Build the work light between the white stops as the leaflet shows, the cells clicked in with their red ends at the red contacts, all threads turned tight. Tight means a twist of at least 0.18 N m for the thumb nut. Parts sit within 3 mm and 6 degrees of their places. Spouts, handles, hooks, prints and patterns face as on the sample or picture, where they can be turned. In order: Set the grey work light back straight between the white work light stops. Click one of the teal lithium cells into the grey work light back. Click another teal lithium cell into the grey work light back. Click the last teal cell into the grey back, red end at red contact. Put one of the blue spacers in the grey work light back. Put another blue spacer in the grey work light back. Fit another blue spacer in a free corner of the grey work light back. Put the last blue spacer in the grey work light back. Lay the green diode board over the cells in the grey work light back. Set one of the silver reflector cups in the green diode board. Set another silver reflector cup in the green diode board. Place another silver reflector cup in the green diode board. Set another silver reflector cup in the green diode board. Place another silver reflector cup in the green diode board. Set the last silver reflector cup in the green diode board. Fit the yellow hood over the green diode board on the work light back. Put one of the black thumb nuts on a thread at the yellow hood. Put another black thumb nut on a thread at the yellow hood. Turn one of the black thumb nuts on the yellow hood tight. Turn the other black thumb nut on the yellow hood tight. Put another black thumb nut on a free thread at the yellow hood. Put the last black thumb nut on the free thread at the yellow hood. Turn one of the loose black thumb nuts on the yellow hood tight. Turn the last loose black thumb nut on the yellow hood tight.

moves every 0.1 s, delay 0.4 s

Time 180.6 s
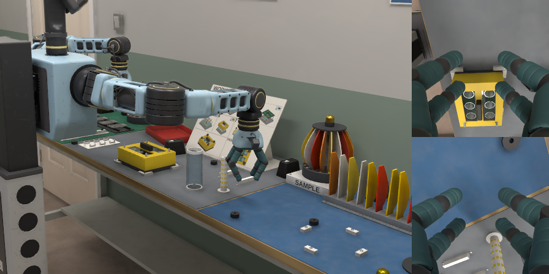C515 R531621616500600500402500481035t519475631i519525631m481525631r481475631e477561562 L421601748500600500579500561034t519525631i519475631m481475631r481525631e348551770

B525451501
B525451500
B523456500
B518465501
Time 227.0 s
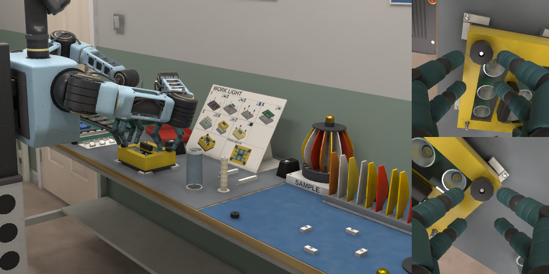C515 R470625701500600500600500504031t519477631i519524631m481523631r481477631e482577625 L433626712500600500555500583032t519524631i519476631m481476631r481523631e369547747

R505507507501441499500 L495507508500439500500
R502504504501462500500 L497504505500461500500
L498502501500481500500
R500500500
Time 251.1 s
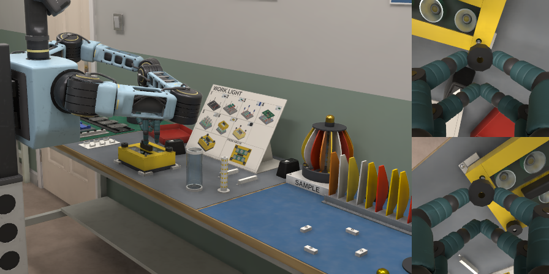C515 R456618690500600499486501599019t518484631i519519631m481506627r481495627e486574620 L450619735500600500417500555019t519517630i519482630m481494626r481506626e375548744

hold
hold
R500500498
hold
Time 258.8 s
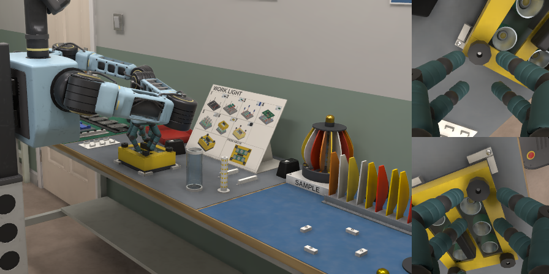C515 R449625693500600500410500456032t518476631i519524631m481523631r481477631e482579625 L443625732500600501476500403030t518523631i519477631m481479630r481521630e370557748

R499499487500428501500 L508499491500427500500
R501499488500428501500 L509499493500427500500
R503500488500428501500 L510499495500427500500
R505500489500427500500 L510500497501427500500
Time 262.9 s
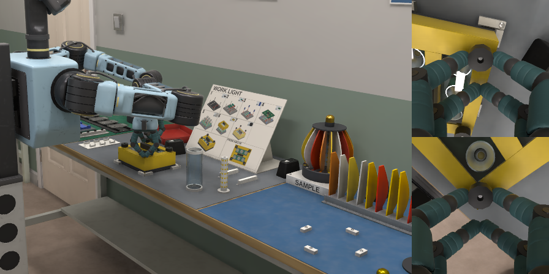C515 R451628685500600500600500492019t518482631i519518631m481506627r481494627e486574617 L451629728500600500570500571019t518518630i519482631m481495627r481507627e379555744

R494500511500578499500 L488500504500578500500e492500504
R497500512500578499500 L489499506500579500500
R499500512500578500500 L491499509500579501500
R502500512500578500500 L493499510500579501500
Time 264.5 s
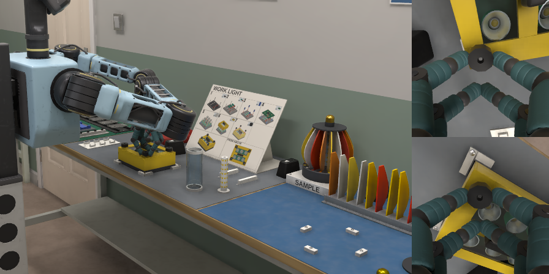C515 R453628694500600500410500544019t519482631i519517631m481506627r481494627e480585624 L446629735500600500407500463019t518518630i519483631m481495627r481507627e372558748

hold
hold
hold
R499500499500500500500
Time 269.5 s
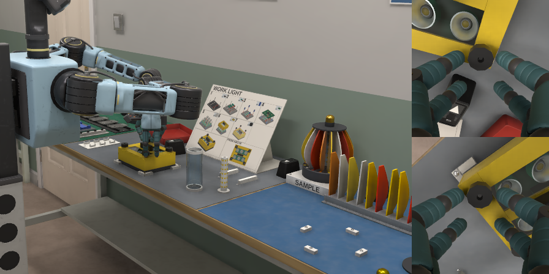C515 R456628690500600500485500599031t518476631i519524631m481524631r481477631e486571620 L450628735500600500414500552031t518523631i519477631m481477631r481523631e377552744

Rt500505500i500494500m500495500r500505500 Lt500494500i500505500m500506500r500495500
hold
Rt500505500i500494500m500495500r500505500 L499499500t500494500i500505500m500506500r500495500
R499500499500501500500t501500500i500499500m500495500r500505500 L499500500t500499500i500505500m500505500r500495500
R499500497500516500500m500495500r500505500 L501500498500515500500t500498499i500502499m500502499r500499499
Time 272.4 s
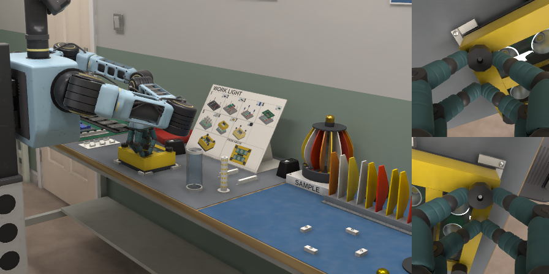C515 R448629692500600500433500425019t519482631i519517631m481506627r481494627e481583624 L443629730500600500512500401019t519517631i519482631m481495627r481507627e370557748

R510500496500578500500 L511500505500579500500
R508500495500563500500 L509500503500564500500
R504500497500540500500 L505500501500539500500
L502499500
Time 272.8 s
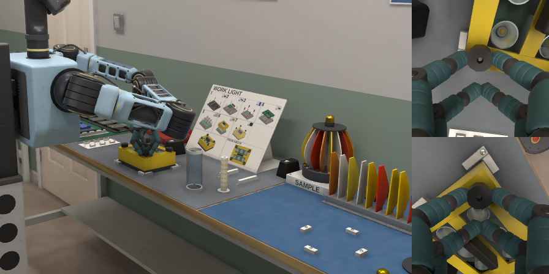C515 R452629694500600500400500504019t519482631i519517631m481506627r481494627e480585624 L445629734500600500431500428019t519517631i519482631m481495627r481507627e371558748

hold
L500500500500502500500
hold
hold
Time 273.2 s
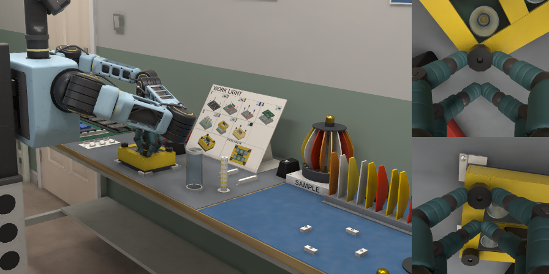C515 R455629693500600500428500570019t519482631i519517631m481506627r481494627e481587622 L448629736500600500400500493019t519517631i519482631m481495627r481507627e373559747

hold
Rt500510497i499485495m500495498r500505498 Lt500491497i500514495m500505498r500495498
Rt500503499i500496498m500498499r500501499 Lt500497499i500504498m500501499r500498499
Rt500499500i500501500m500501500r500499500 Lt500501500i500499500m500499500r500501500
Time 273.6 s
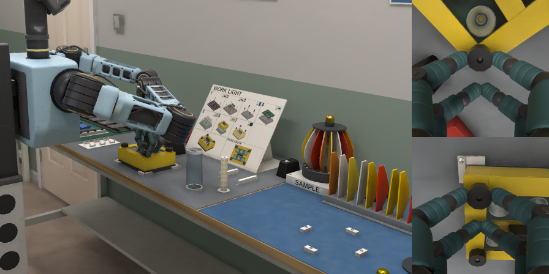C515 R455629693500600500433500574019t519482631i519517631m481506627r481494627e480587622 L448629736500600500400500499019t519517631i519482631m481495627r481507627e373559747

R499499500500496500500t500497500i500504500m500503500r500497500 L498499499500496500500t500503500i500497500m500497500r500503500
R497496502500477499500t500495500i500505500m500507501r500494501 L495496498501477499500t500505500i500495500m500493501r500507501
R494492503501456499500t500495499i500506499m500511502r500488502 L492492497501455499500t500506500i500494500m500488502r500511502
R490490503501439500500t500498500i500503500m500512503r500488503 L490490495500438499500t500503500i500497500m500487503r500511503e492493503
R488489502500432500500m500509503r500490503 L489489493500431500500m500490502r500509502e493490502
R488493500500429500500m500506502r500494502 L490492491499428500500i500501500m500493502r500506502
R488495499500428500500m500504501r500496501 L492496490500427500500
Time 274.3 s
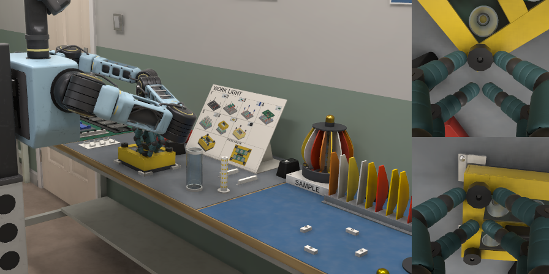C515 R454628693500600500424500564028t519477631i519521631m481511628r481490628e481587623 L447628736500600500401500486028t519522631i519478631m481490628r481512628e373559747

R489498496500428500500 L494498489500427500500
R489499494500427500500 L496499488500427500500
R491500492500427500500 L499499488500427500500r500501500
R492499491500427500500 L501499488500427499500e507497497
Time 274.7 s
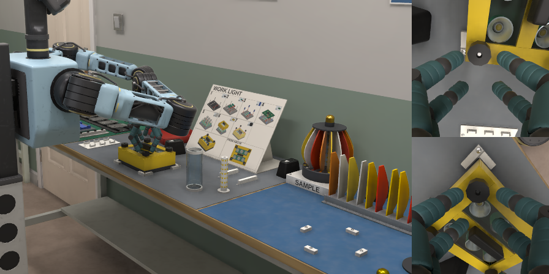C515 R451625694500600500400500494031t519476631i519523631m481521631r481479631e481583625 L444625734500600500439501421032t519524631i519476631m481478630r481522631e370556748

R494500489499428500500 L504500489500427499500e508494496
R496500488500428500500 L505500489500427499500
R499500487500428500500 L507500490499427500500
R501500487500428500500 L509499492499427500500
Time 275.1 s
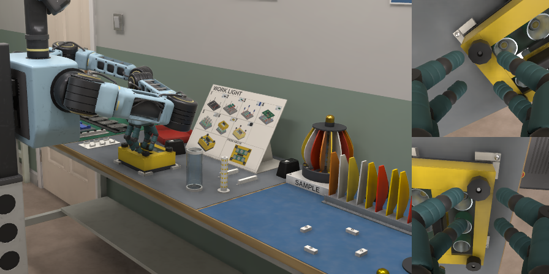C515 R447625692500600501436500423031t519476631i519523631m481523631r481477631e482580625 L443625730500600501517501401031t519524631i519476631m481477631r481523631e370556748

R504499488500427500500 L510499495500427500500
R505499489500427500500 L511499497500427500500
R507499491499427500500 L511499499500427499500
R508499492499428500500 L510499501500427499500e511496494
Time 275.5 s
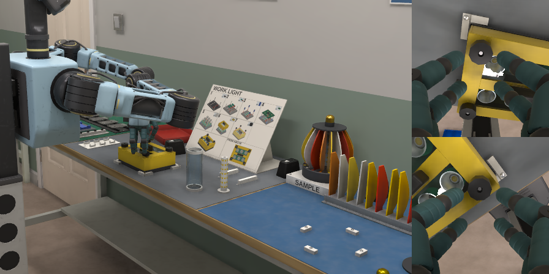C515 R446625689500600500513500401031t519476631i519523631m481523631r481477631e484577623 L445625727500600500584500445031t519524631i519476631m481477631r481523631e372554747

R510499495500428500500 L509500504500427499500
R510500496500428500500 L508500506500427500500
R511500499500427500500 L507499508500427500500
R511499501500427500500 L505499509500427500500
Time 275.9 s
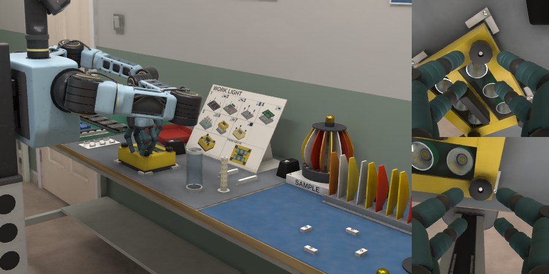C515 R449625686500600500581500442031t519476631i519523631m481523631r481477631e486575619 L449625726500600500597500525031t519524631i519476631m481477631r481523631e376554745

R510499504500427500500 L503499510500427499500
R509500506500427500500 L501500511500427499500
R507503508500428500500 L498503511500427500500e500496499
R506506509500428500500 L496506511500427500500
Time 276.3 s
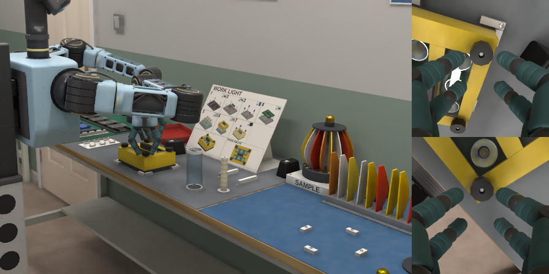C515 R452625685500600500598500520031t519476631i519523631m481523631r481477631e487573617 L452625729500600500548500588031t519524631i519476631m481477631r481523631e378553744

R504508510500428500500 L494507509500427500500
R502508510500431500500 L492508508500431499500
R500506507500450499500 L493506505500450499500
R499503503500472499500
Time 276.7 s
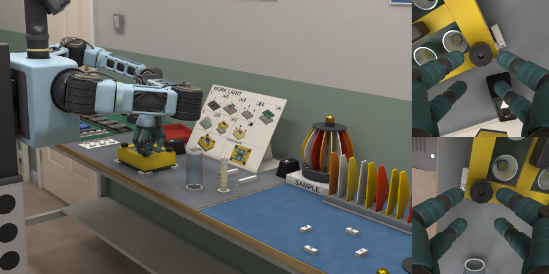C515 R455626687500600500552500585031t519476631i519523631m481523631r481477631e487571617 L452626732500600500468500595031t519524631i519476631m481477631r481523631e379552744

L498501500500489500500
hold
hold
L499499499
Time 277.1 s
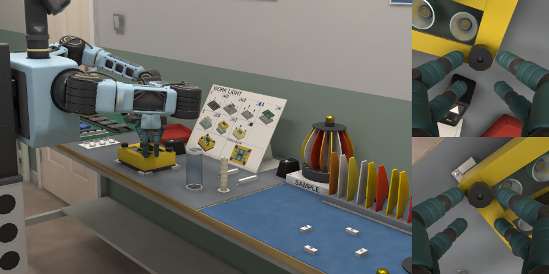C515 R456628690500600500486500599031t519476631i519523631m481523631r481477631e486571620 L450628735501600501414500552031t519524631i519476631m481477631r481523631e377551744

Rt500506500i500495500m500496500r500505500 Lt500490500i500509500m500505500r500495500
R500499500 L499499500
Rt500506500i500495500m500495500r500505500 Lt500495500i500504500m500505500r500495500
R500500500t500506500i500495500m500496500r500505500 L500500500t500501500i500499500m500505500r500495500
R500501498500512500500t500501499i500500499m500496500r500504500 L502501498500513500500m500505500r500495500
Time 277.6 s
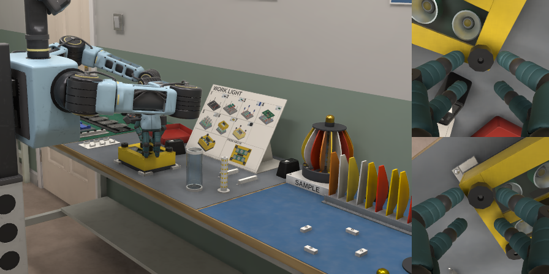C515 R456628690501600500480500598031t519476631i519523631m481523631r481477631e486571620 L450629735500600501412500547031t519524631i519476631m481477631r481523631e377551744

R500501494501534500500t500502499i500498499m500499500r500501500 L504501495500535500500t500495499i500506498m500503499r500496499
R499500491501554500500t500507498i500490497m500493498r500506498 L506500493500555500500t500490497i500514496m500509496r500491496
R497500489501566500500t500512496i500483495m500487495r500513495 L506499491500566500500t500485495i500520493m500515493r500485493
R495500490500570500500t500515494i500479492m500483492r500517492 L505499489501571500500t500486494i500521491m500515493r500486493
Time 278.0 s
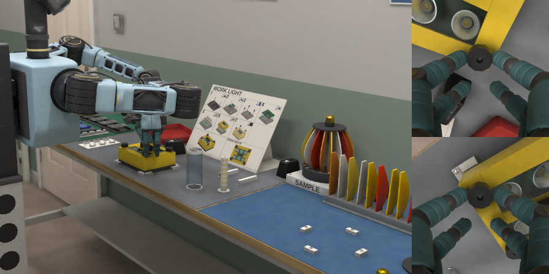C515 R456628690501600500481500598022t519481632i519519632m481518631r481483631e486571620 L450629735500600501412500547023t519519632i519480632m481483631r481518631e377551744

R493500490500572500500m500488494r500513494 L503500488501572500500t500485495
R491500492500572500500t500515494m500492496 L500499487500573500500m500507497r500493497e504502498
R489500494501573500500 L498499487500573500500
R489500496501573500500t500514495i500479491 L495499488500573500500t500485494i500520492
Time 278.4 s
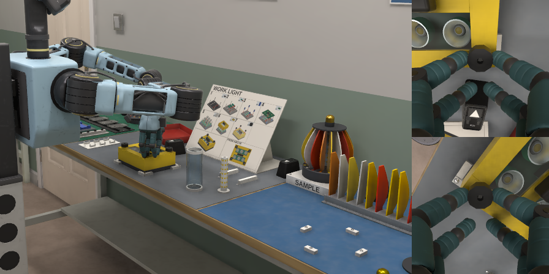C515 R456628688500600500528499596020t519482631i519518631m481512629r481489629e487572618 L452629734500600500445500583019t519517631i519482631m481492628r481509628e378553744

R488500498501572500500 L493500489501573500500
R488500500500572500500 L491500491501573500500
R488499502500572500500 L490500492500573501500
R489499505500573500500 L488500495500573501500
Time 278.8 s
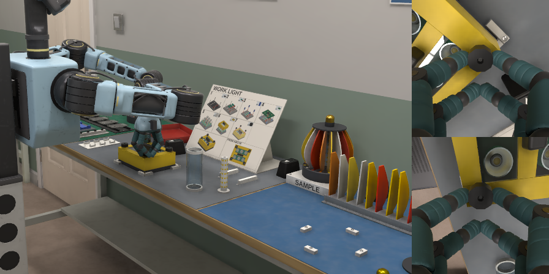C515 R453629686500600500589500545019t519483631i519518631m481506627r481494627e487574617 L452629730500600500523500597019t519517631i519482631m481494627r481506627e379554744

R490500507500573500500 L488499497500573501500e493502504
R492500508501572500500 L487499500500573500500e490499505
R493500509501572500500 L487499502500573500500
R496500510501572500500 L488500504500573500500
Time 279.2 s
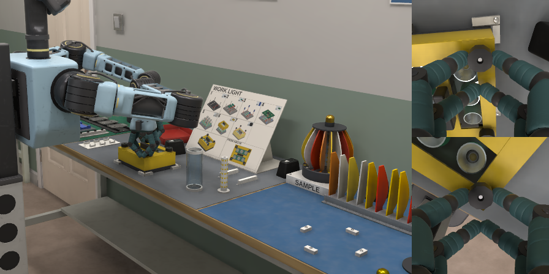C515 R450629685501600500594500466019t518483631i519518631m481506627r481494627e486576618 L450629727501600501587499549019t519517631i519482631m481494627r481506627e378555745

R498500511501572500500 L490500506500573500500
R500499511501572500500 L491500508501573500500
R502499510500572500500 L493500510501573500500
R504500509500572500500 L496500511501573500500
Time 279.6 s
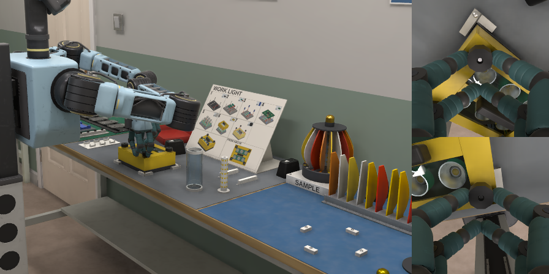C515 R447629688500600500540500408019t518483631i519518631m481506627r481494627e484579621 L447629727500600500595500469019t519517631i519482631m481494627r481506627e375555746

R506500508500573500500 L498500511500573501500e498503501
R508500506501573500500 L500500511500573501500e500501500
R509499505501572500500 L503500511500573501500e502501499
R509500502501572500500 L505500510501573500500e505501498
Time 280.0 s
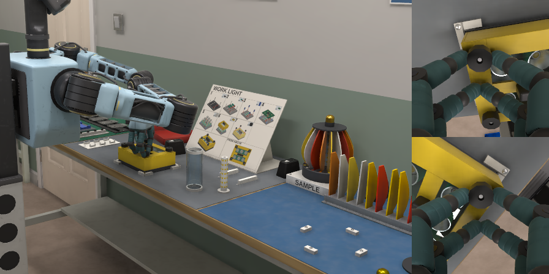C515 R447629691500600500460500408019t519483631i519518631m481506627r481494627e482582624 L444629729501600500541500409019t519517631i519482631m481494627r481506627e371556748

R510500500500572500500e501501498 L507500509501573500500
R510500498500573500500 L509500507501574500500
R509500496500573500500 L510500505500574500500
R507500495500560500500 L509500503500561500500
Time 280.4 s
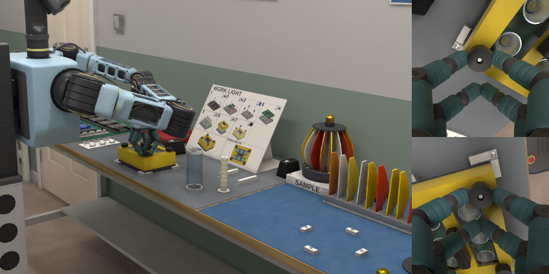C515 R450629694500600500406500466019t519483631i519518631m481506627r481494627e480584625 L444629733500600500461500408019t519517631i519482631m481494627r481506627e370557748

R504500497500538500500 L506500501500539500500t499486495i501521492
hold
hold
hold
